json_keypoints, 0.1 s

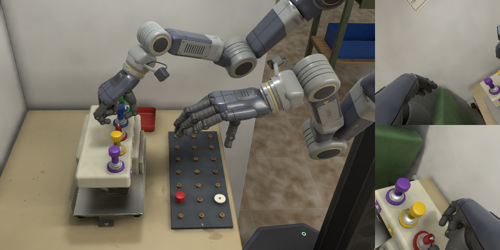R 646 -52 993, 1 0 -100, 93 36 1, 21, tips 17 22 106, 17 72 107, 6 44 74, -10 40 66, -21 39 60. L 467 191 1138, 47 0 -88, -88 -1 -47, 96, tips 15 12 123, 21 -106 124, 4 -106 125, -13 -107 122, -28 -104 102. Base. Camera 610 819 1661, -13 -78 -62, -99 14 4
{"right": {"points": [645.4, -51.3, 1113.3, 627.2, -58.9, 993.2, 665.1, -44.3, 993.4], "thumb": [16.8, 22.0, 106.3], "index": [16.7, 71.8, 107.5], "middle": [6.5, 43.6, 73.8], "ring": [-9.7, 40.2, 65.6], "little": [-21.3, 39.2, 59.6]}, "left": {"points": [410.5, 191.0, 1243.4, 415.8, 191.0, 1110.2, 518.1, 191.7, 1164.8], "thumb": [15.1, 12.0, 123.1], "index": [21.1, -105.7, 124.2], "middle": [4.0, -106.2, 125.3], "ring": [-12.5, -106.9, 121.5], "little": [-28.1, -104.4, 102.2]}, "base": [0.0, 0.0, 0.000]}

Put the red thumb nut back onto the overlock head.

{"right": {"points": [641.1, -49.0, 1132.5, 622.5, -56.8, 1012.5, 660.7, -42.0, 1012.6], "thumb": [16.1, 21.7, 106.3], "index": [16.2, 71.9, 107.4], "middle": [6.5, 43.6, 73.0], "little": [-21.3, 39.5, 59.2]}, "left": {"points": [410.6, 191.0, 1243.4, 415.9, 191.0, 1110.2, 518.2, 191.7, 1164.8]}, "base": [0.1, -0.1, 0.000]}
